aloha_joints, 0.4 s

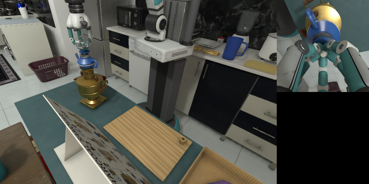R joints -8 16 99 0 65 64, 572 73 1105, -1 0 -100, 55 -84 -1, 11, tips 0 -13 146, 13 -4 146, 8 11 146, -8 11 146, -12 -4 146. Torso joints 699. Base. Camera 756 805 1341, -48 -67 -57, -83 56 3
[-0.137, 0.278, 1.734, 0.007, 1.135, 1.126, 0.07, 0.000, -0.013, 0.146, 0.013, -0.004, 0.146, 0.008, 0.011, 0.146, -0.008, 0.011, 0.146, -0.012, -0.004, 0.146, 0.699, 0.000, 0.000, 0.000]

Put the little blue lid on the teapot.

[-0.137, 0.289, 1.752, 0.007, 1.106, 1.126, 0.00, 0.000, -0.003, 0.141, 0.000, 0.000, 0.139, 0.000, 0.001, 0.139, 0.000, -0.001, 0.138, 0.002, 0.001, 0.139, 0.699, 0.000, 0.000, 0.000]
